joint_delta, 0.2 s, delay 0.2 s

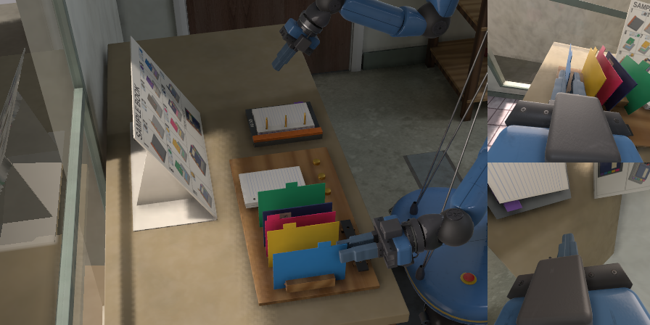R joints -5 7 110 0 -77 -86, 604 -169 108, 65 5 -76, 76 0 65, 0. L joints 46 11 76 85 -45 -89, 596 516 93, 99 0 -11, 0 -100 0, 14. Torso joints 658. Base. Camera 877 1412 1109, -8 -76 -64, -99 14 -5

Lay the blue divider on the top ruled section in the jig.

L500500501499500501486 B500500500
